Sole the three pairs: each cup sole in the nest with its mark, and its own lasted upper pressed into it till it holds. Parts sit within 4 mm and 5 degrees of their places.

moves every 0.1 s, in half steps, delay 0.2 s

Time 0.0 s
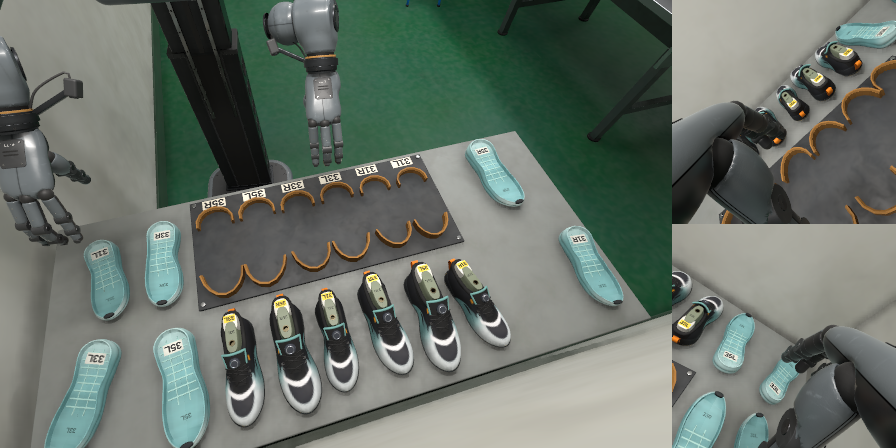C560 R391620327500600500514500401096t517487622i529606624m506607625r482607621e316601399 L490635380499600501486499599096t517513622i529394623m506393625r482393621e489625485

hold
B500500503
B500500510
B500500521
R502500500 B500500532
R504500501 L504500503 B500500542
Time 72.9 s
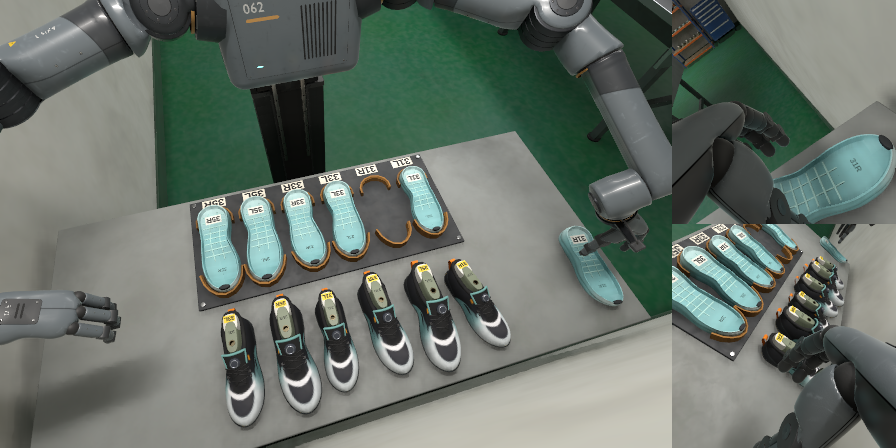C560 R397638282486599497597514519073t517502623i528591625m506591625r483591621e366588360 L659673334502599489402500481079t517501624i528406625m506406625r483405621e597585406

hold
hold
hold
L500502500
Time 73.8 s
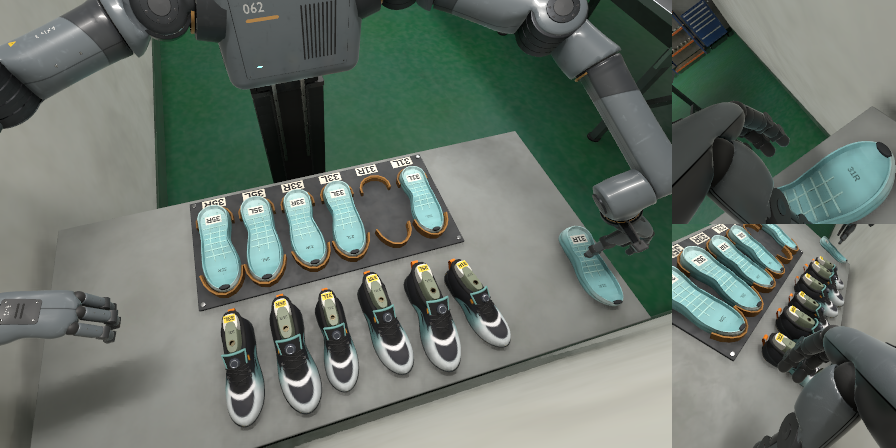C560 R396638282486599497597514519073t517502623i528591625m506591625r483591621e366588360 L659673333502599488402500482079t517501624i528406625m506406625r483405621e597585406

L499556504
L499558504500502500500t500497500i500503500m500503500r500503500
L497554501t500496501m500501500r500504500
L499544502t501487501i499507501m500504500r501507500
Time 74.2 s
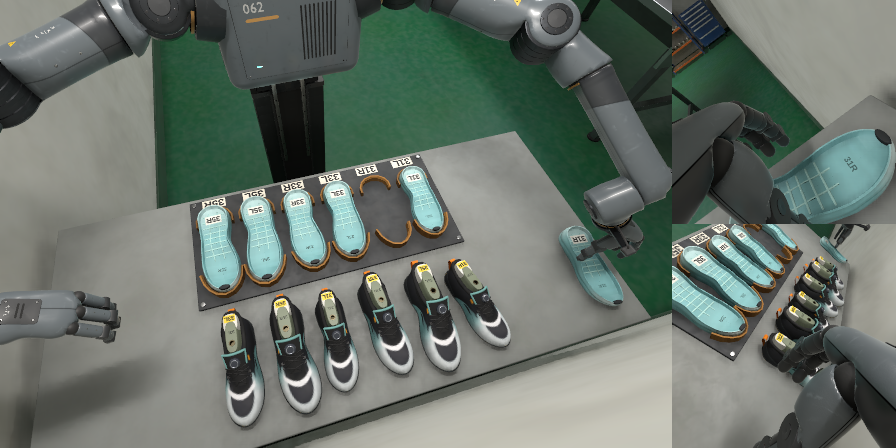C560 R396637282486599497597514519073t517502623i528591625m506591625r483591621e366588360 L659681334502599488402500482079t517501624i528406625m506406625r483405621e595590404

L500526500t500496500i500504500m500504500r500504500
Lt500493499i499508500m500509500r501508500
Lt500506499i499510499m500512500r501511500
Li499510500m500512500r501511500
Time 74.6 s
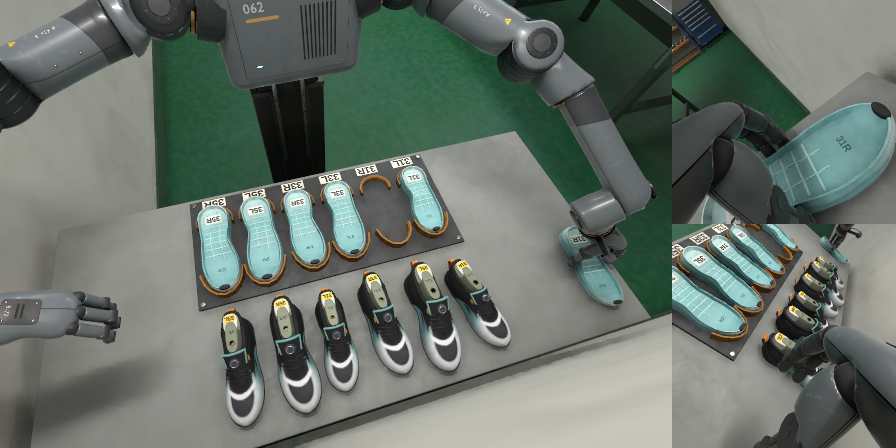C560 R396638282486599497597514519073t517502623i528591625m506591625r483591621e366588360 L659691334502599488401500483065t517493624i527412625m506410625r484411621e592597400

Lt501485500i500504500m500501500r500501500
Lt502463496i500508500m500501499r500498500
Lt503450489i499515497m500504498
Lt503458490i499520497m500509498r500505500
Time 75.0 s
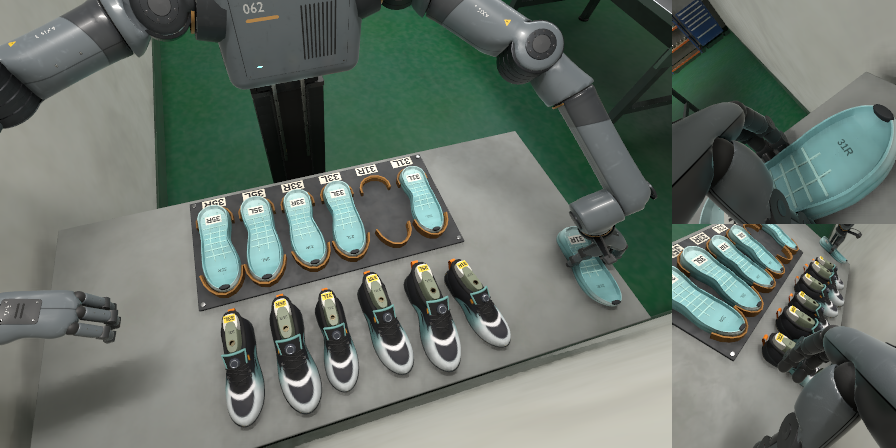C560 R396637282486599497597514519073t517502623i528591625m506591625r483591621e366588360 L659691334502599488401500483060t517497624i527420625m506421625r484420621e592597400

Lt503459489i498527495m500516497
Lr500507500
L500498500
L500496500m500514497
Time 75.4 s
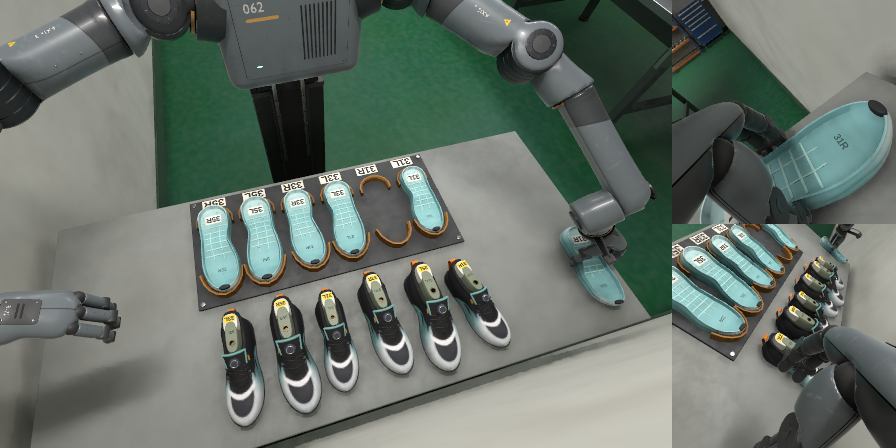C560 R396638282486599497597514519073t517502623i528591625m506591625r483591621e366588360 L659691334502599488401500483056t516489624i527415625m506416625r484414621e592597400

Lt504459489i498525496
Lt504460490i498524496m500513497
hold
Lt504462491i498523497
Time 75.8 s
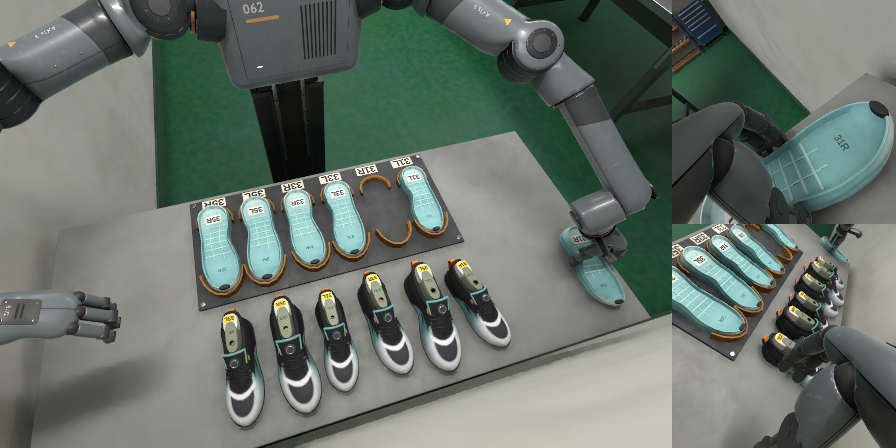C560 R397638282486599497597514519073t517502623i528591625m506591625r483591621e366588360 L659690334502599488401500483056t516490624i527416625m506418625r484414621e592597401

L497484501t504463491i498522497m500512497
L493454502
L470444507
L435454519500498500500
L409468527498498499500
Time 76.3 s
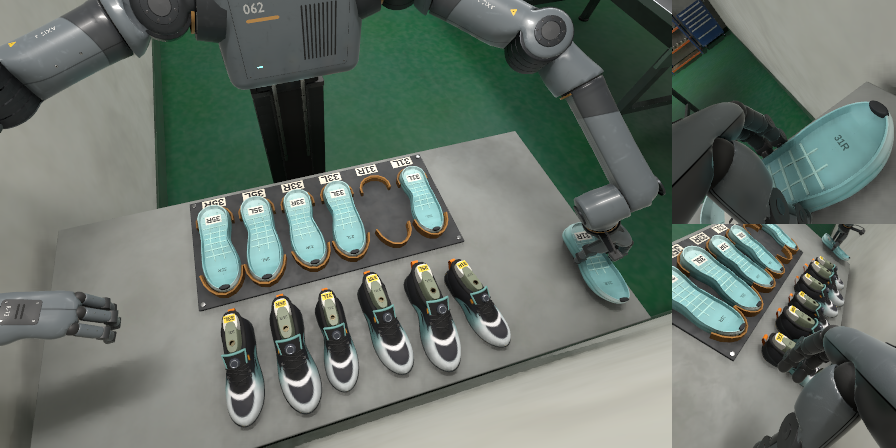C560 R397638282486599497597514519073t517502623i528591625m506591625r483591621e366588360 L656683335502599487401500483056t516490624i527416625m506418624r484415621e596589405

L402478529498498499500
Re501500498 L400482528e510456528
L400482528499498502500
L400480528499496502500
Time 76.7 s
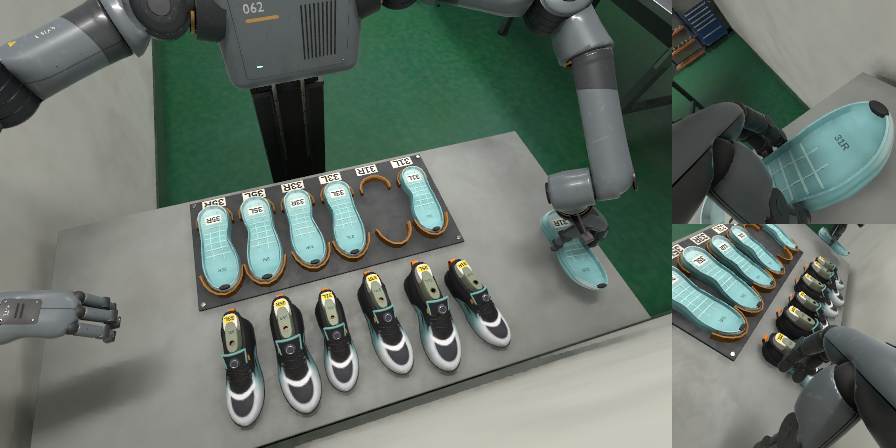C560 R396637282486599497597514519073t517502623i528591625m506591625r483591621e366588360 L639678340503599486402501481056t516490624i527416625m506418624r484415621e600580413

L400480528
L398480528500498500500
L400482528498498499500
L401482526
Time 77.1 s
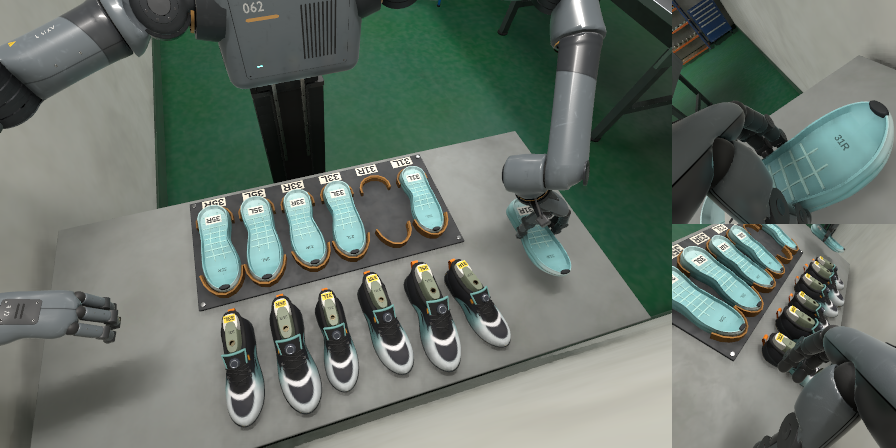C560 R396638282486599497597514519073t517502623i528591625m506591625r483591621e366588360 L614673347504599485402500479056t516490624i527417625m506418624r484415621e601572419

L398482528499498502500
L400482528499496502500
L398484528
L398486528500498500500
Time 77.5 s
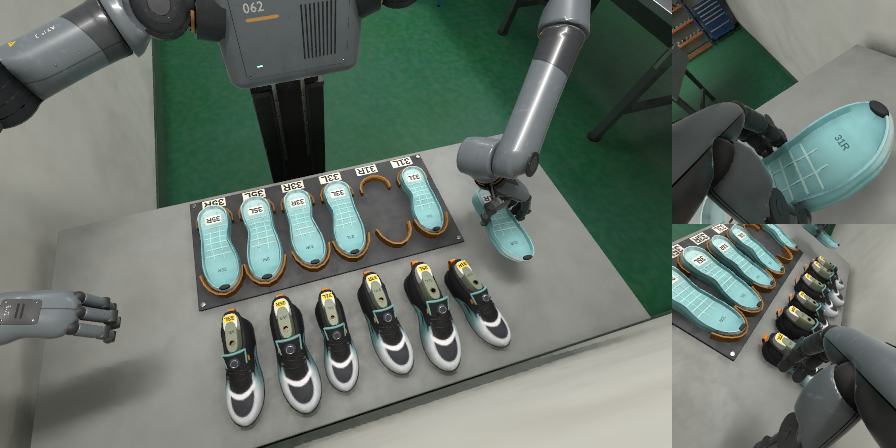C560 R397638282486599497597514519073t517502623i528591625m506591625r483591621e366588360 L592668354504598483403500477056t516490624i527417625m506418624r484415621e601571419

L398488528498498499500e490510461
L398494528t504464492r500505499e486516451
L398502528499498502500e483524444
L400510528499496502500
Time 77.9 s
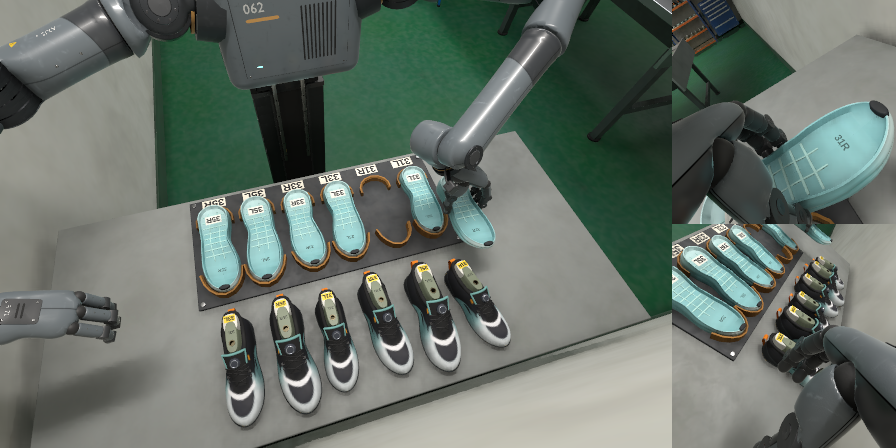C560 R397638282486599497597514519073t517502623i528591625m506591625r483591621e366588360 L573666359505598482403500476056t517490624i527417625m506418624r484415621e600572413

L402520529
L405530528498498499500
L407540526
L417546523499498502500e441550430
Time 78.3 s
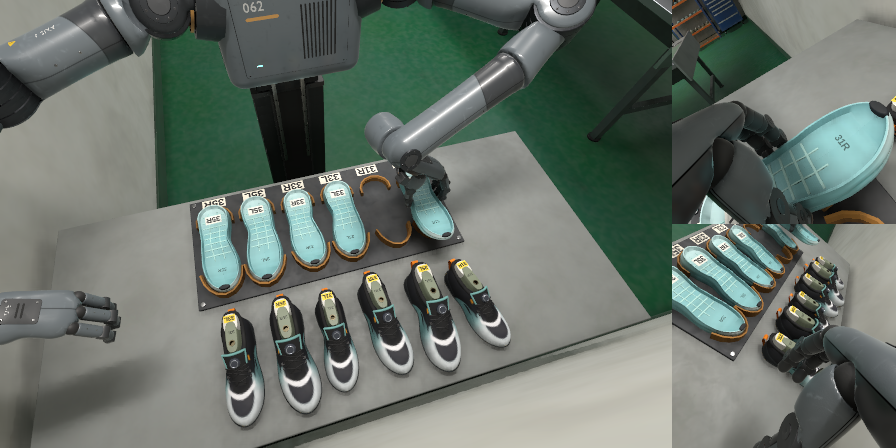C560 R397638282486599497597514519073t517502623i528591625m506591625r483591621e366588360 L549670366505598481403500474056t517490624i527417625m506418624r484415621e592583396

L430546521499498502500e438528431
L453534514e451514450
L479514506e480502479
hold
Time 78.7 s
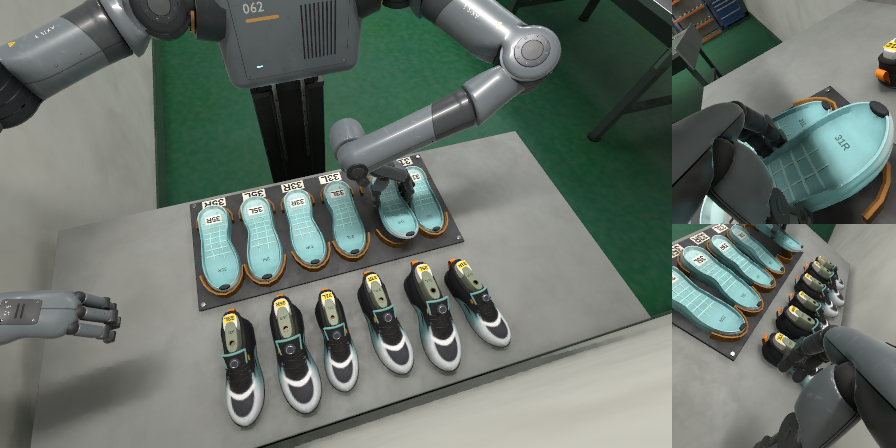C560 R396638282486599497597514519073t517502623i528591625m506591625r483591621e366588360 L534679370506598480404500473056t517490624i527417625m506418624r484415621e580591382

hold
hold
hold
L502514501
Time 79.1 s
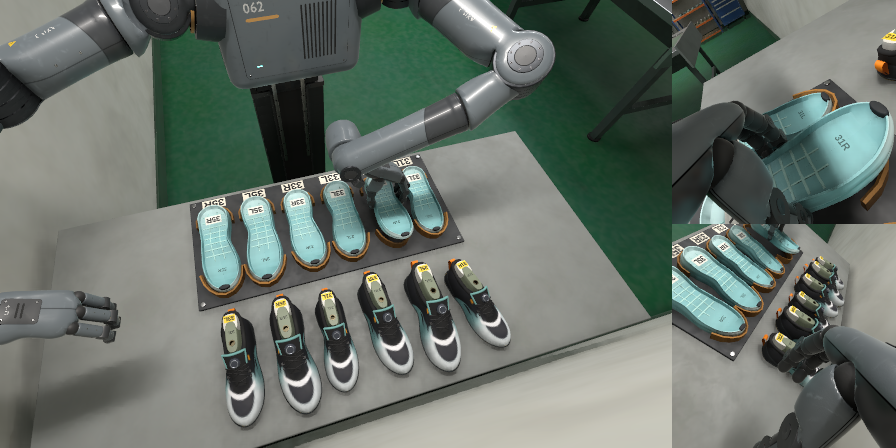C560 R397637282486599497597514519073t517502623i528591625m506591625r483591621e366588360 L533679370505598480404500473056t517490624i527417625m506418624r484415621e579591382

L503530505498500499500
L499532510
L497524516
L496516518502500501500
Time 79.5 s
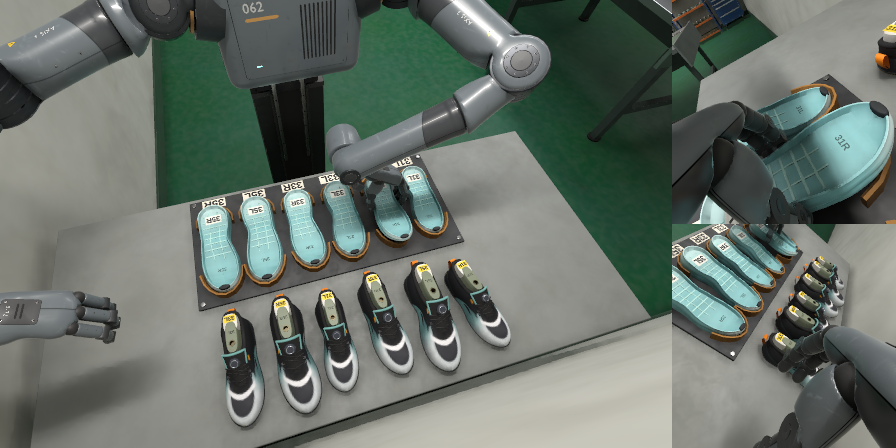C560 R396638282486599497597514519073t517502623i528591625m506591625r483591621e366588360 L534684371505598480404500473056t517490624i527417625m506418624r484415621e579593382

L494510517506500502500
L498510508511500504500
L501514498513500504500
L501510498510500503500
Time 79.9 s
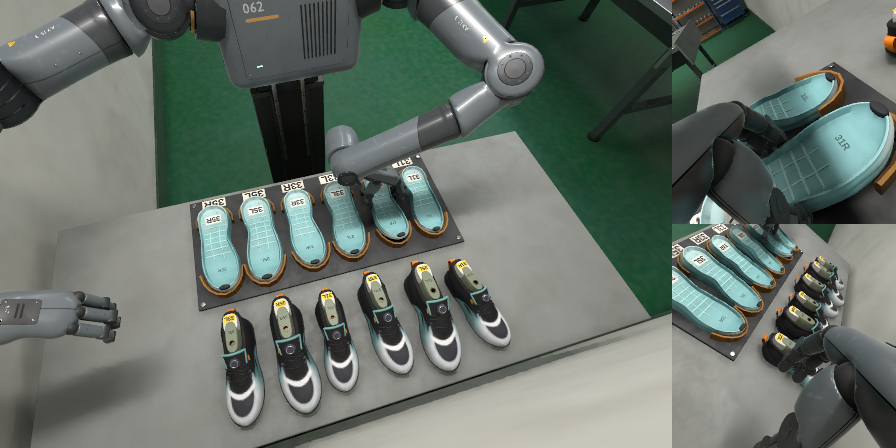C560 R396638282486599497597514519073t517502623i528591625m506591625r483591621e366588360 L533687374504599484404500473056t518490624i527417625m506418624r484415621e578596382

Lt502463491i499521497m500511498r500505500
hold
hold
Lt501481498i499511499m500506499r500503500
Lt501500500i500501500m500501500r500501500
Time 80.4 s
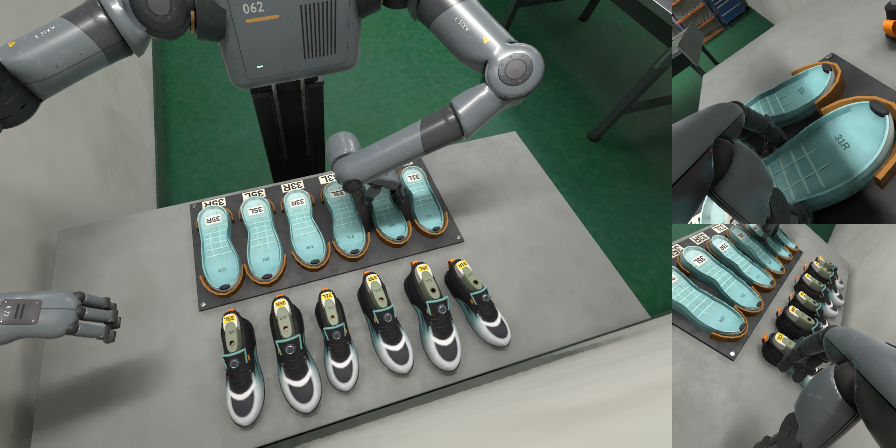C560 R396638282486599497597514519073t517502623i528591625m506591625r483591621e366588360 L533689374503599488404499473056t517490624i527417625m506418624r484415621e578596382

L499496502t500501500i500499500m500499500r500499500
L499494502t500501500i500498500m500498500r500498500
Lt500501500i500498500m500498500r500497500
L500498500t500501500i500497500m500497500r500497500
Lt500507500i501493500m500493500r499494500
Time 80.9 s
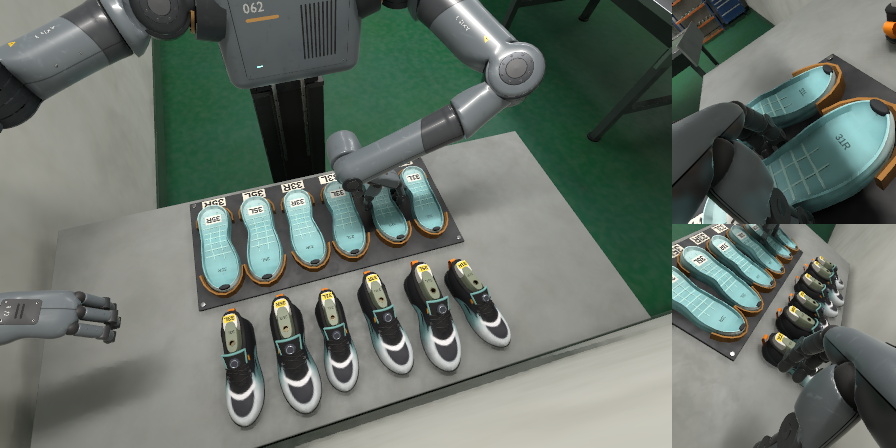C560 R396638282486599497597514519073t517502623i528591625m506591625r483591621e366588360 L533688374503599488404499473062t517493624i527414625m506416624r484413621e578596382

Lt500504500i500495500m500495500r500496500
L500494500t500502500i500498500m500498500r500499500
L501466498500498500500t500499500i500502500r500502500
L501440492502490501500i500501500
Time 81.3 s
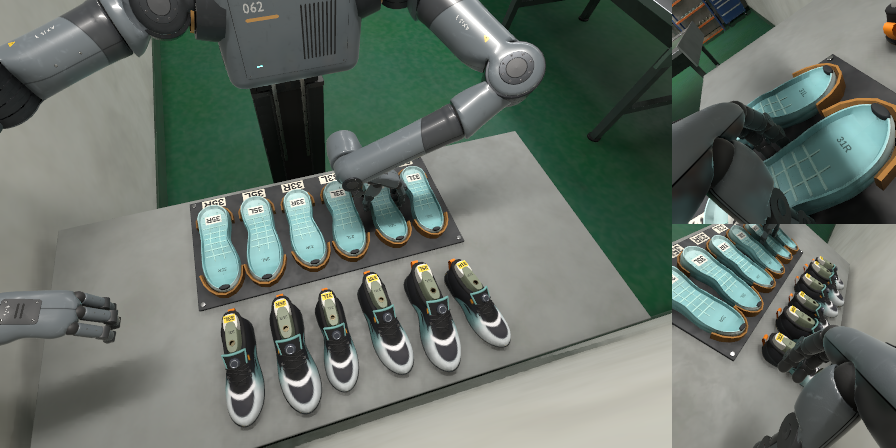C560 R396638282486599497597514519073t517502623i528591625m506591625r483591621e366588360 L533687374503599488404499473072t517498624i528409625m506410624r483408621e579596382

L499444472504464501500t500494500i500503500m500501500e501464492
L496460448504438501500t499499500i500501500m500499500e492478487
L494472435506424502500i500499500e489494488
L494482435505422504500t500503500i500499500r500499500e486490485
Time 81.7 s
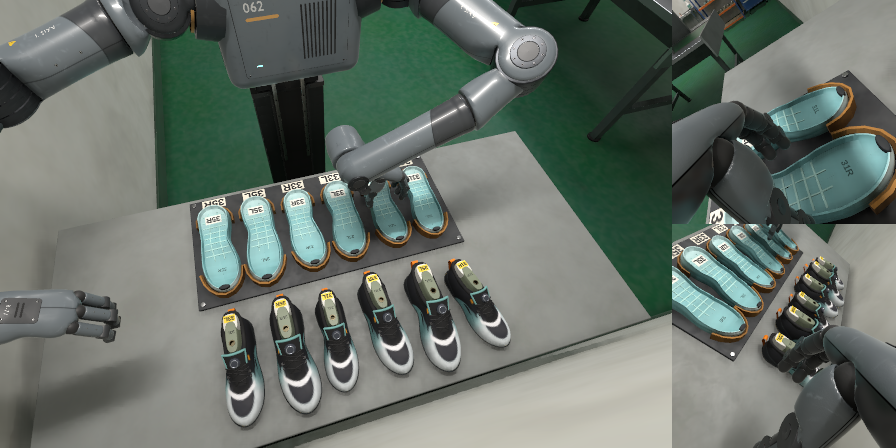C560 R396637283486599497597514519073t517502623i528591625m506591625r483591621e366588360 L532676368505599490414500449066t517494624i527411625m506411625r484410621e579589381

L494484435503422505500i500499500
L497484438503424505500t500501500
L497484440503424505500
L497484440501424504500t500501500i500499500m500499500
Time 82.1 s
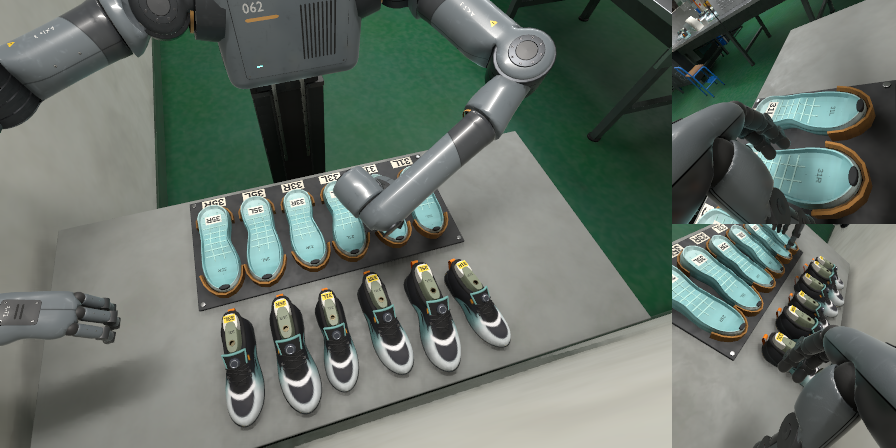C560 R396638282486599497597514519073t517502623i528591625m506591625r483591621e366588360 L531672354506600498458500409070t517497624i527410625m506410624r484410621e577590379

L497484438498424506500
L497484438498424506500
L499484439498422506500
L499484439498424506500m500499500r500499500
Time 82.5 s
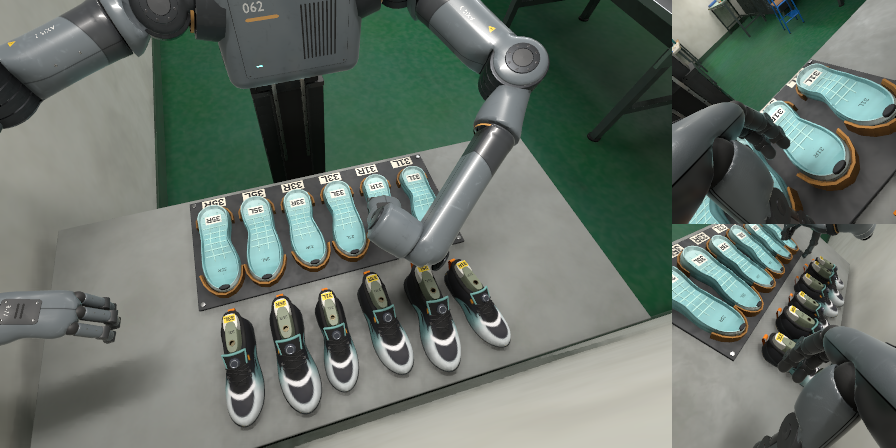C560 R396638282486599497597514519073t517502623i528591625m506591625r483591621e366588360 L530668341503600501515500401071t517497624i528409625m506409624r483409621e576593380

L497486440496424505500
L497486440494422504500t500501500i500499500
L497486440495424503500
L497488438495424503500r500499500
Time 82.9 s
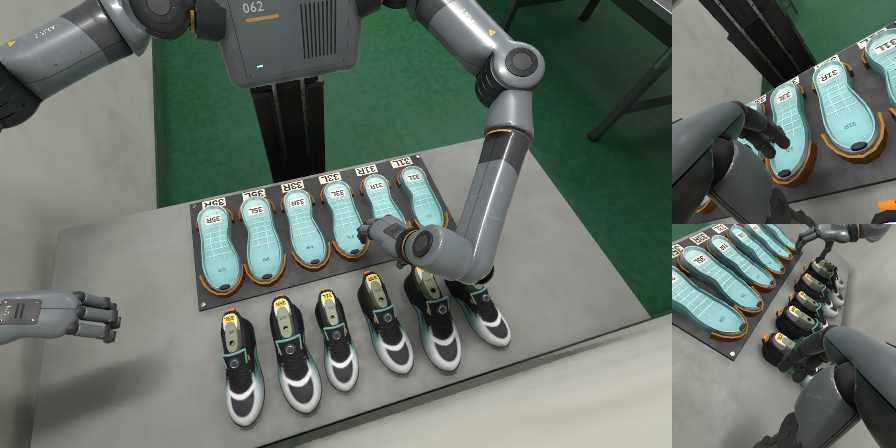C560 R396638282486599497597514519073t517502623i528591625m506591625r483591621e366588360 L529665327499600500568500427072t517498624i528409625m506409624r483409621e577596381

L497490438495422503500
L497494440493422502500
L495500439493422502500
L494508441494424500500
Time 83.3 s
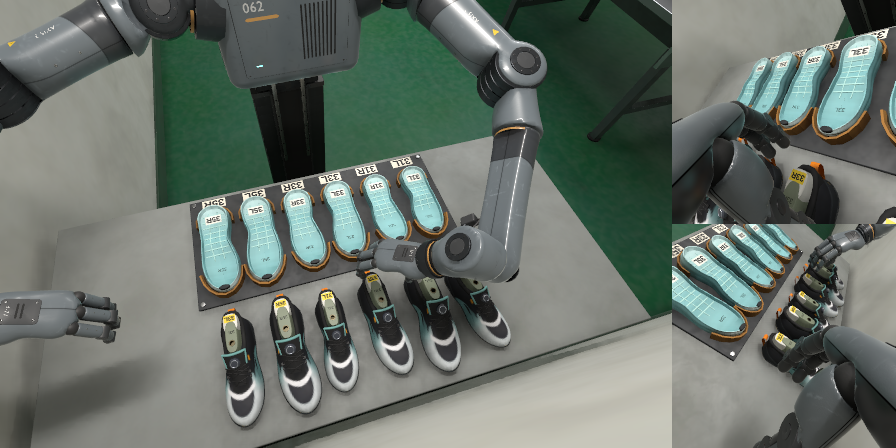C560 R396638282486599497597514519073t517502623i528591625m506591625r483591621e366588360 L528663315499600497595500470073t517498624i528409625m506408624r483408621e579597384

L496512448494432500500
L495512458494444500500
L495508475494468498500
L498504493496490499500
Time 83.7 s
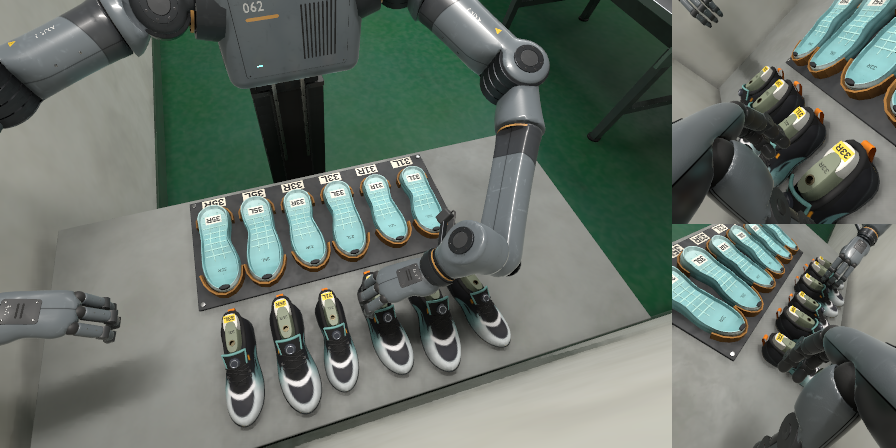C560 R396638282486599497597514519073t517502623i528591625m506591625r483591621e366588360 L527665301501600494596500528073t517498624i528409625m506408624r483408621e582598387

hold
hold
hold
hold
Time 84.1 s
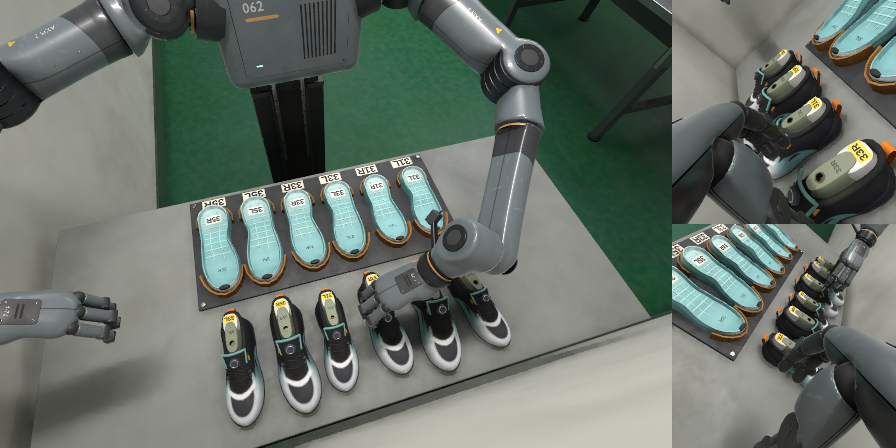C560 R396638282486599497597514519073t517502623i528591625m506591625r483591621e366588360 L527665300502600492595501532073t517498624i528409625m506408624r483408621e582598387

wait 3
L500526494501502498500
L501554485
L500568487501502498500
L501566492t500498500i500502500m500503500r500503500
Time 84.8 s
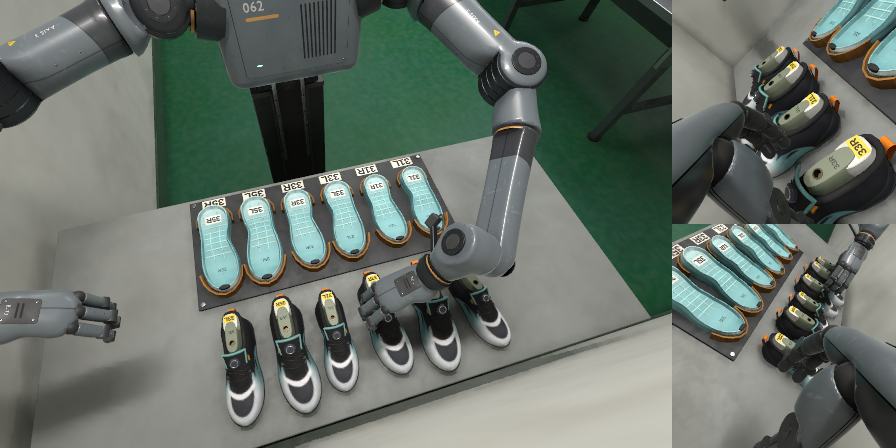C560 R396637283486599497597514519073t517502623i528591625m506591625r483591621e366588360 L527671299503600493595500531073t517498624i528409625m506408624r483408621e579601385

L501564498t500497500m500501500r500504500
L499556502t500486500i499507500m500504500r501506500
L499534502t500497500i500504500m500504500
L500512500t500494500i499508500m500510500r501508500
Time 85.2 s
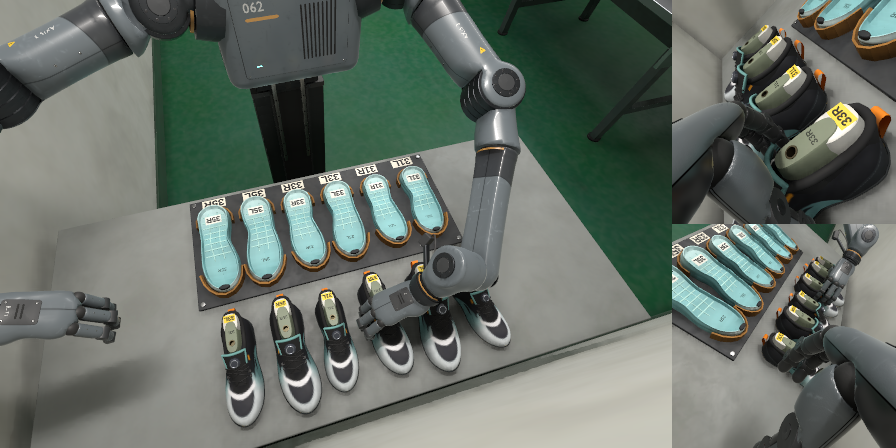C560 R396638282486599497597514519073t517502623i528591625m506591625r483591621e366588360 L527685298503600493595499531066t517494624i527412625m506410624r484412621e573608384

Lt500493500i499511500m500512500r501512500
Lt500490500i500499500m500499500r501512500
Lt500498500i500501500m500501500r500501500
Lt501481498i499509499m500504499r500502500
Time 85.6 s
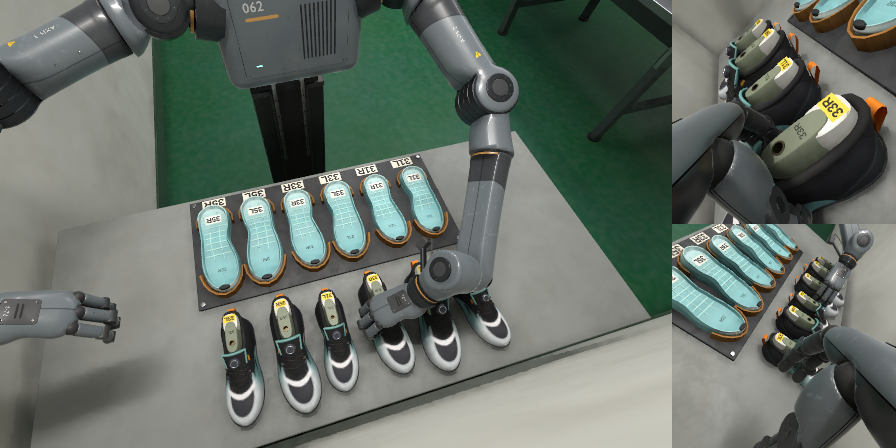C560 R396638282486599497597514519073t517502623i528591625m506591625r483591621e366588360 L527686298503600492595499530054t517489624i527419625m506419625r484420621e573609384

Lt502467493i498520497m500511498r500505499
Lt503460488i498523495m500513497r500507499
L500494500t503461489
L497468501t504459487i498525495m500515497
L493438508
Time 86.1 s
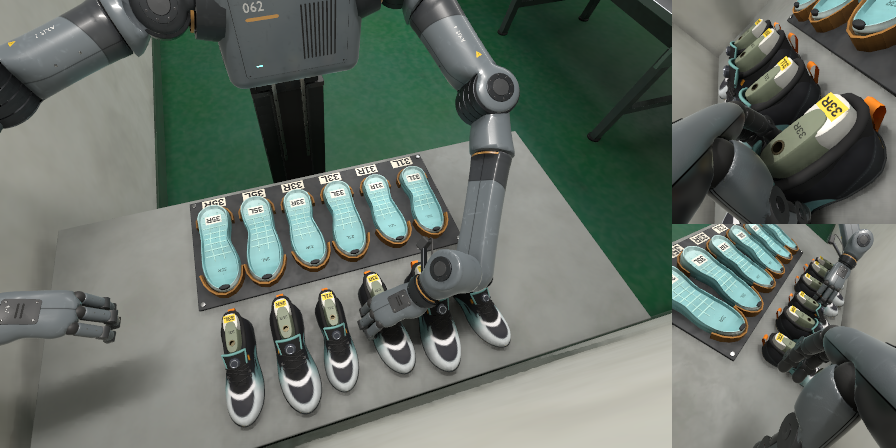C560 R396638282486599497597514519073t517502623i528591625m506591625r483591621e366588360 L527686298504600492595499531051t517486624i527419625m506418624r484419621e573609384

L475424530502500501500
L459424554
L449426565502502501500
L446432569
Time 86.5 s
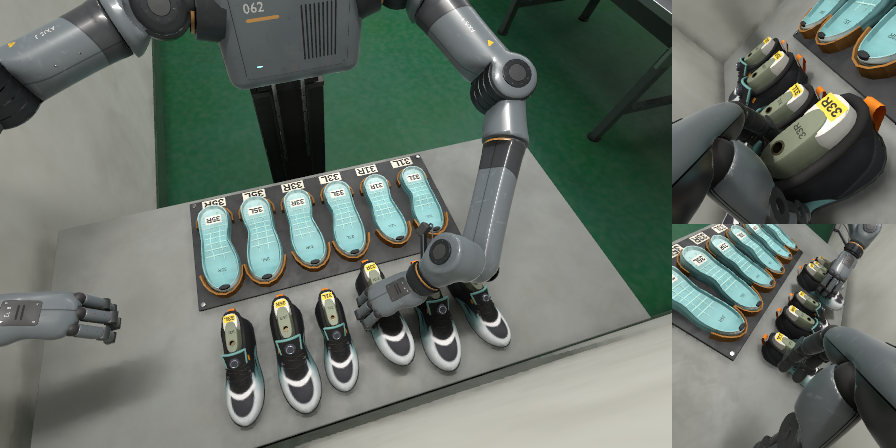C560 R397638282486599497597514519073t517502623i528591625m506591625r483591621e367588360 L524675302503600493595499531051t517486624i527419625m506419625r484420621e578603386

L446438569504502501500t504460488i498524495m500514497
L445440570
L442448574504502501500t503461489i498523496
L439464577504502501500
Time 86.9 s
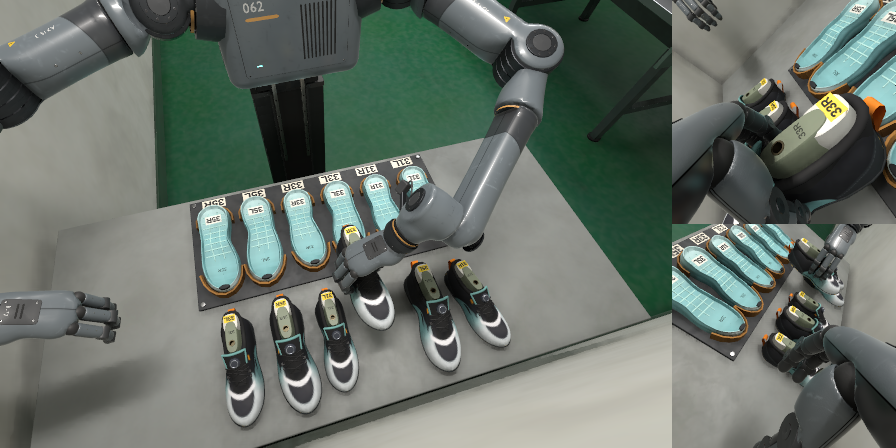C560 R397638282486599497597514519073t517502623i528591625m506591625r483591621e367588360 L511659319503600494596499530051t517486624i527419625m506419625r484420621e588591391

L436486580503502503500
L436506580503502503500
L438522581506502502500t504462489
L439532577e489502484
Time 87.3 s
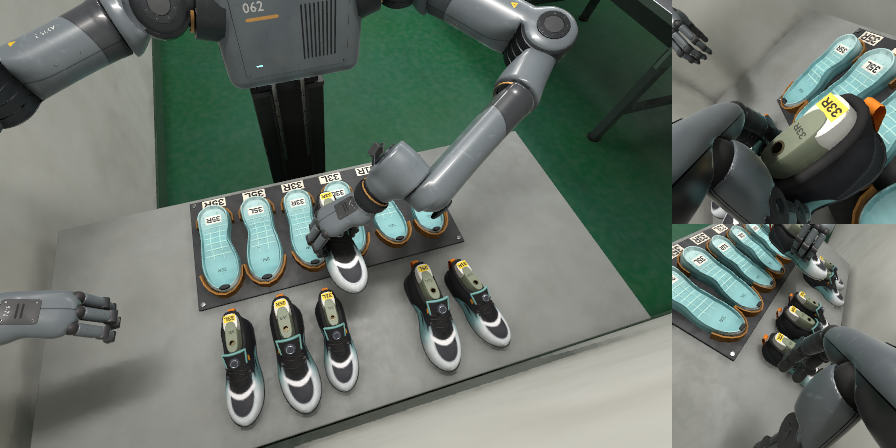C560 R396638282486599497597514519073t517502623i528591625m506591625r483591621e366588360 L497656337502600497596499528051t517486624i527419625m506419625r484420621e589587392

L442540576504502501500e482504477
L445542572e480516479
L454544558e479524481
L467542544501500503500i498522496e482524486
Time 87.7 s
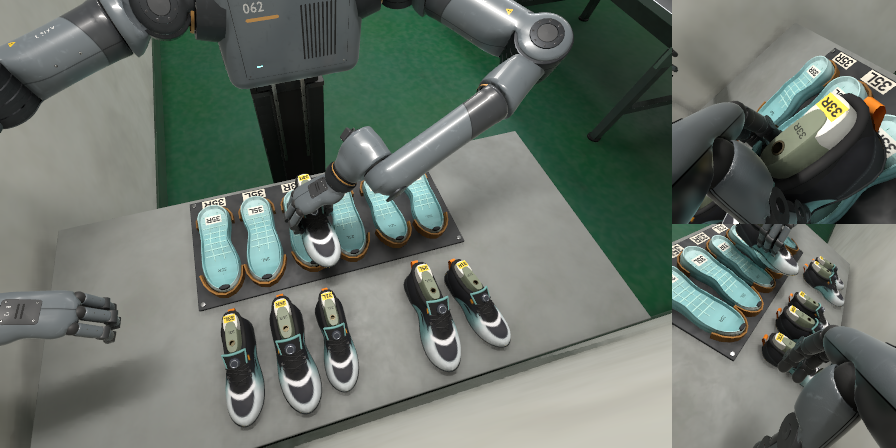C560 R396638282486599497597514519073t517502623i528591625m506591625r483591621e366588360 L484665353501600499596499527051t517486624i527419625m506419625r484420621e585589388

L484524524e491516495
Lt503463490m500513497
hold
L500496500
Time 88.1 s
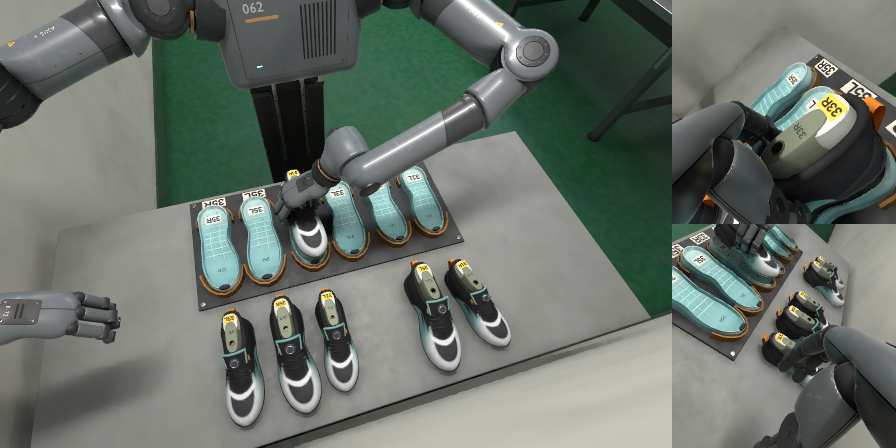C560 R396638282486599497597514519073t517502623i528591625m506591625r483591621e366588360 L480671359500600500596500527051t517486624i527419625m506419625r484420621e583593386

hold
hold
L496512501501504498500
L492528499501506496500
L494532500501504498500
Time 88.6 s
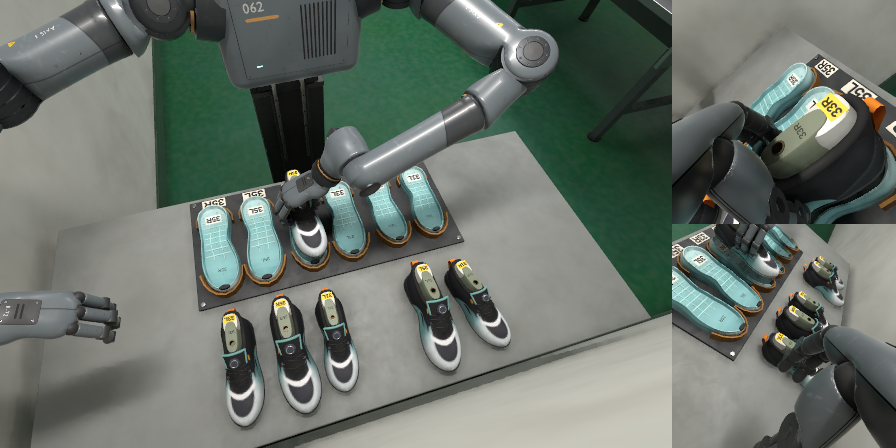C560 R396638282486599497597514519073t517502623i528591625m506591625r483591621e366588360 L480672359500600500596500527051t517486624i527419625m506419625r484420621e583593386

L498526499
L500526500
L501526503
L503522503
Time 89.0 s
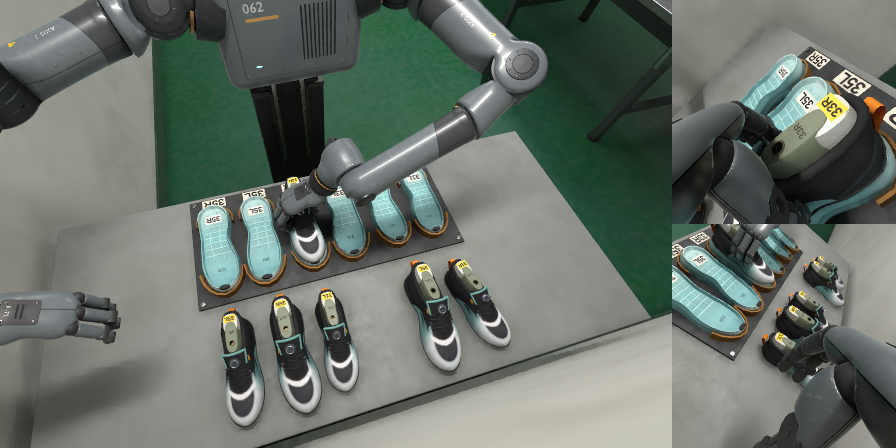C560 R396638282486599497597514519073t517502623i528591625m506591625r483591621e366588360 L478679359501600500597499524051t517487624i527420625m506419624r484420621e580598385

Lt503460489i498522495
Lt504459488i498523495m500513497
hold
L504510501
